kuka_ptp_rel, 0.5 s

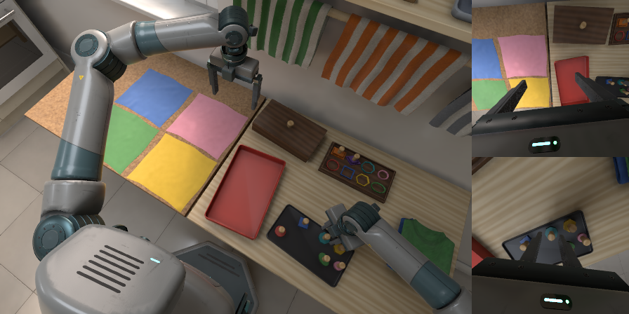R joints 81 70 -96 132 -103 81 -74, 430 -349 833, 1 0 -100, -68 -74 -1, 44. L joints 107 26 -89 89 105 -98 63, 633 117 1096, 0 0 -100, 0 -100 0, 128. Torso joints 670. Base. Camera 151 -128 1779, 39 19 -90, 44 -90 -1

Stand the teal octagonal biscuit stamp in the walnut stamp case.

R: PTP_REL {A1 -1.25, A2 -0.62, A3 -2.91, A4 -1.03, A5 -3.06, A6 -2.85, A7 0.46}
L: PTP_REL {A1 0.00, A2 0.04, A3 0.00, A4 0.15, A5 -0.01, A6 0.04, A7 0.10}
